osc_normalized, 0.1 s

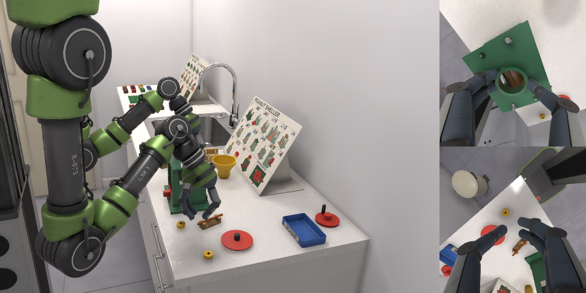R 358 -98 153, -1 0 -100, -83 56 0, 18, tips 0 -18 145, 12 17 147, -12 17 147. L 409 225 177, -3 2 -100, 81 -59 -3, 45, tips 0 31 144, 12 -31 146, -12 -31 147. Base. Camera 115 -904 709, 32 86 -39, 94 -33 3

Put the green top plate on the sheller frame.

[-0.012, 0.136, -0.059, 0.000, 0.016, 0.183, 0.44, 0.000, 0.000, 0.000, 0.000, 0.000, 0.000, 0.000, 0.000, 0.000, 0.000, 0.000, 0.000, 0.000, 0.000, 0.000, 0.28, 0.000, 0.033, 0.004, 0.000, -0.029, 0.003, 0.000, -0.029, 0.003, 0.000, 0.000, 0.000]
